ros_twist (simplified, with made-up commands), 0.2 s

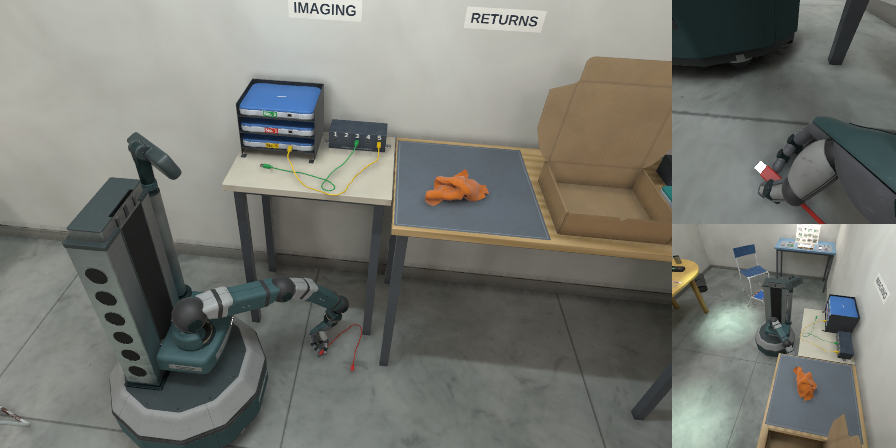R 458 263 2, 16 -59 -79, -89 26 -37, 10, tips 20 17 125, 21 44 117, 5 40 64. Base. Camera 628 -952 1740, -7 77 -64, 99 11 2

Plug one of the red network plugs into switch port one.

twist: {linear: {x: 0.000, y: 0.000, z: 0.000}, angular: {x: 0.00, y: 0.00, z: 0.00}}
gripper: {position: 0.000}
thumb: {thumb_x: -0.001, thumb_y: 0.045, thumb_z: -0.012}
index: {index_x: -0.002, index_y: -0.018, index_z: -0.009}
middle: {middle_x: 0.000, middle_y: 0.000, middle_z: 0.000}
cmd_vel: {linear: {x: 0.000, y: 0.000}, angular: {z: 0.00}}
